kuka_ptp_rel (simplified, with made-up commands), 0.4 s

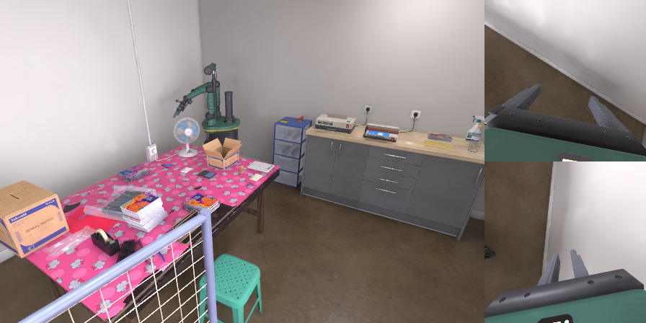R joints -24 -11 -14 124 -20 31 -63, 493 -163 1070, 61 -3 -79, 79 -3 61, 26. L joints -2 -9 2 126 1 27 -1, 488 162 1043, 57 -4 -82, -8 -100 0, 110. Torso joints 556. Base. Camera -601 3244 1865, 8 -91 -41, -100 -9 0

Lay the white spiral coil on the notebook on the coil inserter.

R: PTP_REL {A1 0.05, A2 -0.26, A3 0.25, A4 0.15, A5 -0.27, A6 0.12, A7 0.34}
L: PTP_REL {A1 -0.02, A2 -0.29, A3 -0.13, A4 0.22, A5 0.16, A6 0.00, A7 -0.22}
SET_base({forward 73.5, left -14.5, turn_left 12.08})
